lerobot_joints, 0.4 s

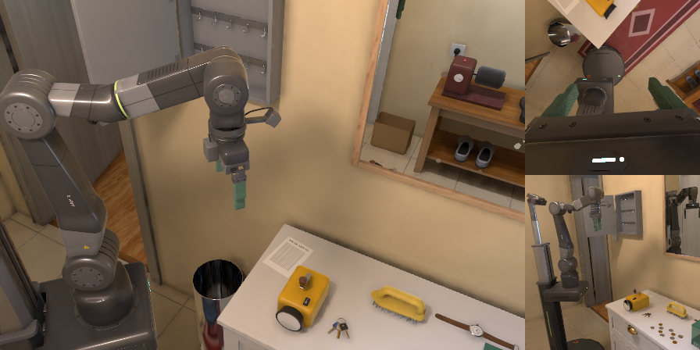R joints 12 4 68 0 108 -16, 365 -116 603, 0 0 -100, 7 -100 0, 110. Torso joints 545. Camera 207 -834 1247, 23 73 -65, 96 -29 2
{"j1.pos": 11.6, "j2.pos": 4.3, "j3.pos": 68.3, "j4.pos": 0.5, "j5.pos": 107.9, "j6.pos": -15.6, "grip.pos": 100, "t1.pos": 545.0}

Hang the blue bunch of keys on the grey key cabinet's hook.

{"j1.pos": 10.7, "j2.pos": 12.4, "j3.pos": 71.0, "j4.pos": 0.5, "j5.pos": 97.2, "j6.pos": -26.7, "grip.pos": 100, "t1.pos": 545.0}
